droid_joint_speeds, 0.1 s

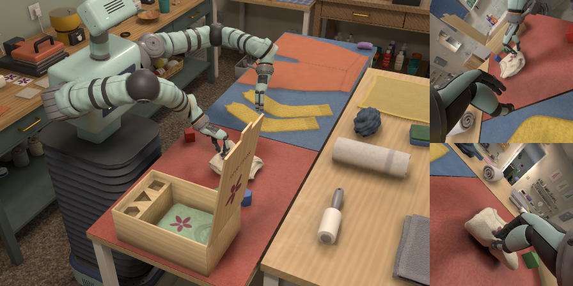R joints 122 22 -113 108 77 -80 151, 484 47 52, 17 0 -99, 99 -1 17, 1, tips 12 29 105, 18 43 106, 4 44 106. L joints 60 78 -42 95 138 -76 -25, 521 276 122, 3 -8 -100, -34 94 -9, 31, tips 13 -18 104, 18 -61 105, 3 -61 105. Torso joints 218. Base. Camera 1076 -1083 1004, -39 71 -58, 89 46 -3

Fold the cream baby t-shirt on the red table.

[-0.04, -0.08, -0.02, 0.08, -0.01, -0.07, 0.18, 1.00, 0.000, 0.000, 0.000, 0.000, 0.000, 0.000, 0.000, 0.000, 0.000, 0.01, 0.00, 0.00, 0.00, 0.00, 0.00, 0.00, 0.62, 0.000, 0.000, 0.000, 0.000, 0.000, 0.000, 0.000, 0.000, 0.000, -0.001, 0.000, 0.000, 0.00]
